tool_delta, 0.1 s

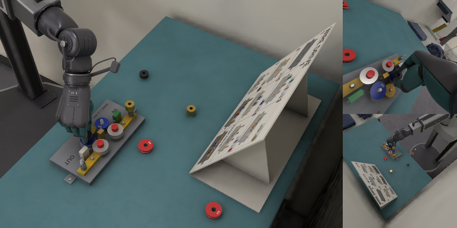R -208 829 617, 1 100 2, -12 2 -99, 3, tips 15 32 122, 15 67 123, 7 32 71, -8 28 65, -17 31 57. Base. Camera 890, 1 77 63, 100 -1 0

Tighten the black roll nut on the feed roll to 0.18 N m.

R500501500499500549497t502517494i502483496m500500500r500500499l501500501 B500500500
